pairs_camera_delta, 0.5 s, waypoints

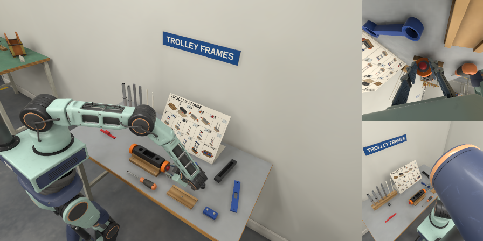R -56 264 1193, -44 5 90, -51 81 -30, 38. Base. Camera 974, 6 -80 -60

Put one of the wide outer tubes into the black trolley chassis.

position x=+27 y=-2 z=-21 rotation rx=-1.5 ry=+3.3 rz=-2.1 grip=+7 | base forward=+0 left=+0 turn_left=+0.0
